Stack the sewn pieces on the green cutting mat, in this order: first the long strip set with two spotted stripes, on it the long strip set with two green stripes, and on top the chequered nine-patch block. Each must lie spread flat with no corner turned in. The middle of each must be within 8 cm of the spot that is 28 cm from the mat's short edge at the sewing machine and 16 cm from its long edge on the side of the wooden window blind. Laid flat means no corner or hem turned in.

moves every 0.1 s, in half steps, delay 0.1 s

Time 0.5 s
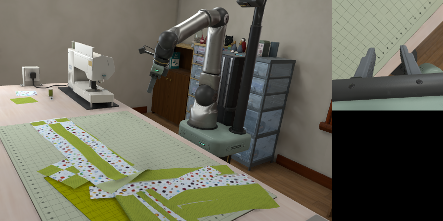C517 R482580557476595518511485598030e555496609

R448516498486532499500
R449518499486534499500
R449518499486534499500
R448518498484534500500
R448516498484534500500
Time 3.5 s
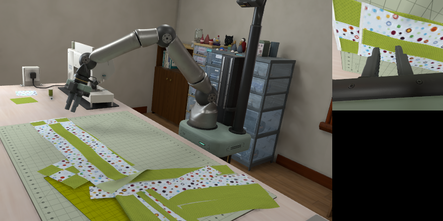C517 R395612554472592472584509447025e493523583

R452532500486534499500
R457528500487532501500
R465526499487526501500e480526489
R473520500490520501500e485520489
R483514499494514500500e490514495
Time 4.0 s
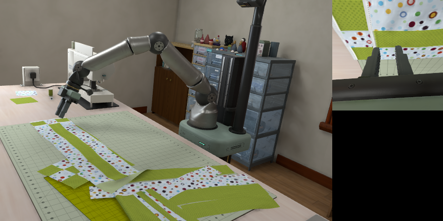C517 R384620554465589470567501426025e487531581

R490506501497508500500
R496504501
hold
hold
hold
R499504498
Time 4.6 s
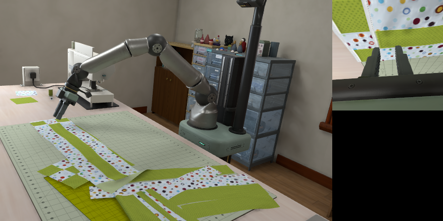C517 R383621554464588470564500423025e486532581

R496508498
R494510500
R494510500500500503500
R494510500
R494510500500500500500
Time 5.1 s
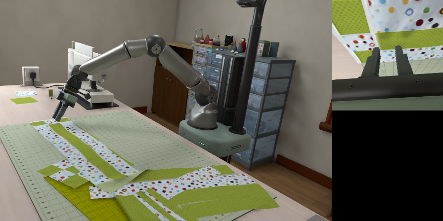C517 R381623553464588470564500423025e484534581

R494510500
R494510500
R494510500
R497510500
R500510500
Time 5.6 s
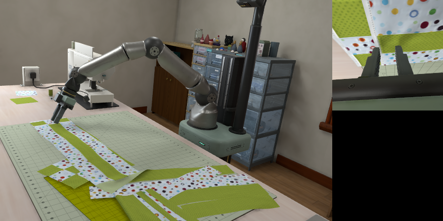C517 R380626553464588470564500423025e483536581

R500512500
R500512500
R500512500
R500512500
R500516500
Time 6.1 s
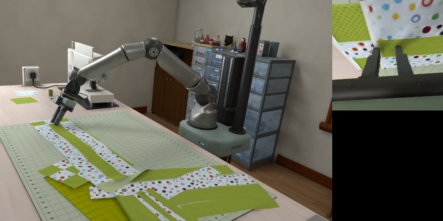C517 R380628553463588470564500423025e482537581

R500500500
hold
hold
hold
hold
hold
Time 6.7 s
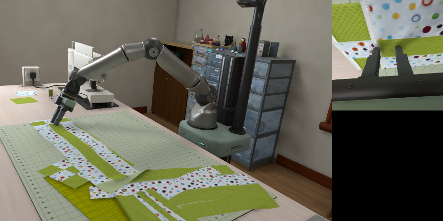C517 R380628553464588470564500423025e482537581

R500504500
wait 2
R500504500500500500490
R500504500500500500490
R500504500500500500492
R500504500500500500492
R501504502500500500495
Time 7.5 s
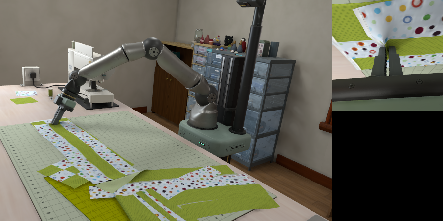C517 R380628553463588470564500423005e482537581

hold
hold
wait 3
R507498508502504499500
R517492517502508499500
R531484529500512500500
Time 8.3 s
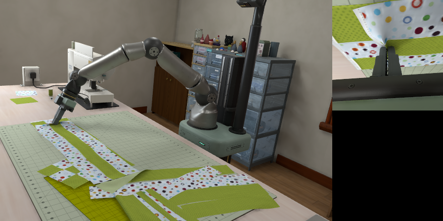C517 R381628554463588471563500422002e484534581

R543480540500516500500
R556486552500522500500
R565496560502526499500
R571500563505526496500
R571502563507526496500
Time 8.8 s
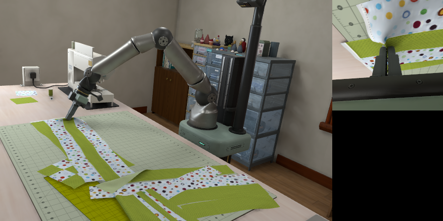C517 R395625568458588478547501412002e496521584

R568502566510526496500
R568502568512526495500
R566502570512526495500
R564502574513524497500e541482477
R561502576513522497500
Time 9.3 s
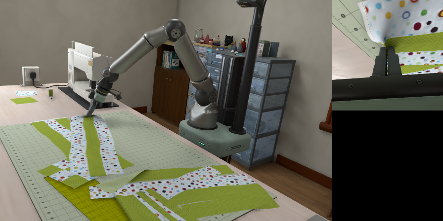C517 R414625586458591497525508403002e509513582

R559502576512522495500
R554504577512522495500
R550506573512518495500
R543506561510514496500
R535506552509512498500
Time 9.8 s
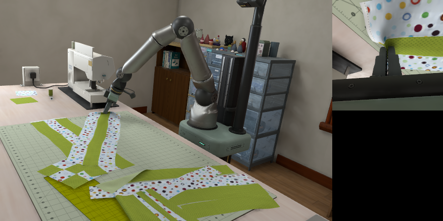C517 R429626606462592513507517402002e515510580

R524506537506510498500
R515506524
R508504512502502499500
hold
hold
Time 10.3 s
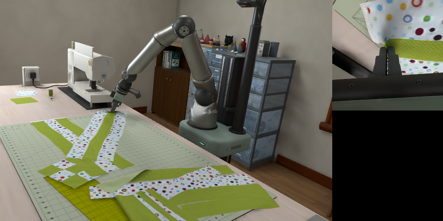C517 R434627614464591519502521402002e515510580

R500500500
R500500500500500500523
hold
hold
hold
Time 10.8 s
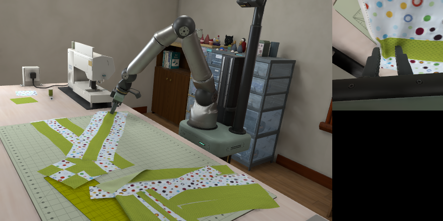C517 R434627614464591519502521402025e515510579

R500496497
R501480492498500501500
R500464476
R502454448497500503500
R501458419497500503500e551496458
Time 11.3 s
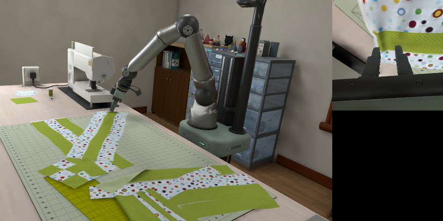C517 R434620608463591517501519402025e522508577

R502468402494500502500e546504449
R503480391494500502500e540510449
R502490390497500503500
R503496388497500503500
R502498387494498502500
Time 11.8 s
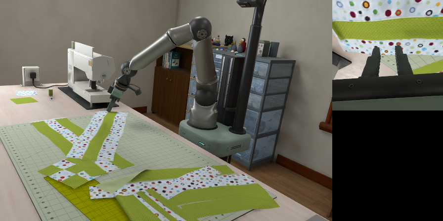C517 R435615579461591514501516401025e533511563

R503496388494498502500
R503496388494500502500
R503498388494500502500
R502498390495498504500
R502496387495498504500
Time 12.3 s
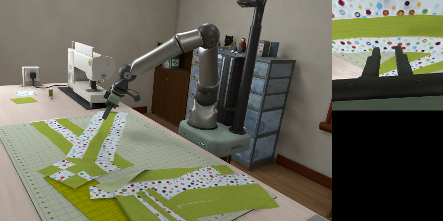C517 R436614548458590509501511401025e540518551

R504496385494500502500e520536453
R503496388494500502500e517538456
R502496390494498502500e513536460
R503498388493498504500
R503502388
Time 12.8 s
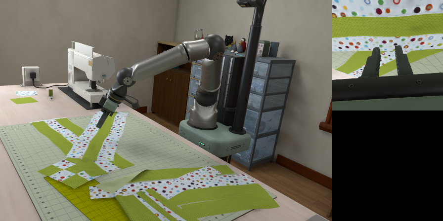C517 R437613517456590504502506400025e544528538

R503506388495500504500
R502514390494500502500
R503524400494498502500
R501532416495498504500
R500532436495500504500
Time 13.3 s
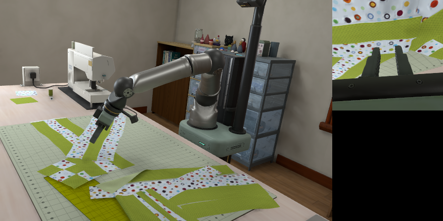C517 R438618489453589501502502400025e543541528

R500528457
R500520476
R501508489
hold
hold
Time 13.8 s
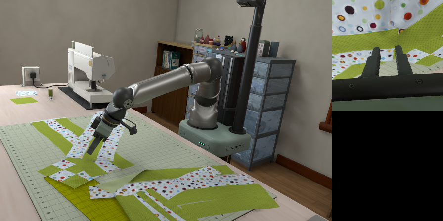C517 R438622482453588500502500400025e542546526

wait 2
R500502500
R498506501
R498510501499498498500
R498512501
R501512502
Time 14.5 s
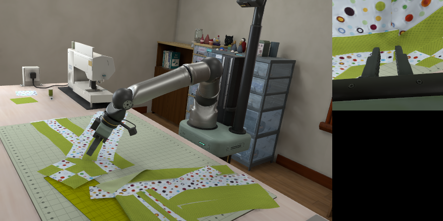C517 R438624483453588498503500400025e541546526

R501512502
R500512500
R498512501
R500510500
R500510500e505508496
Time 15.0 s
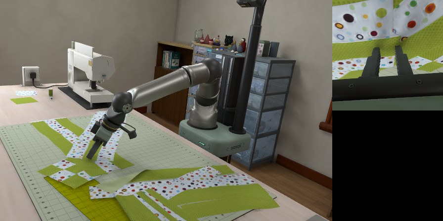C517 R438628483453588499503500400025e541547525

R500512500e503510495
R500514500
R500500500
hold
hold
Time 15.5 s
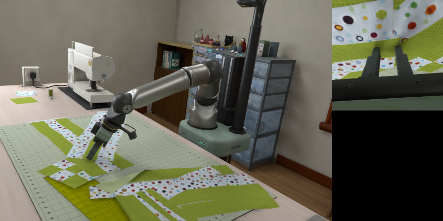C517 R438628483453588498503500400025e541548525

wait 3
R500502500
R500504500
hold
hold
R500504500500500500490
R500504500500500500490
R500504500500500500490
R501504502500500500493
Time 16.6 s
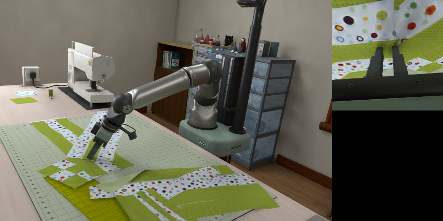C517 R438628482453588498503499400013e541548525

R501504502500500500493
hold
R500504500502500499495
hold
hold
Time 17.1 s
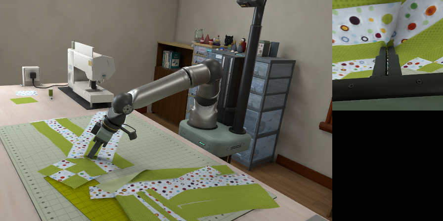C517 R438628483453588498503499400002e542548525

hold
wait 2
R508498501500496500500
R521492500500490500500
R540484500500486500500
R557480501502484499500
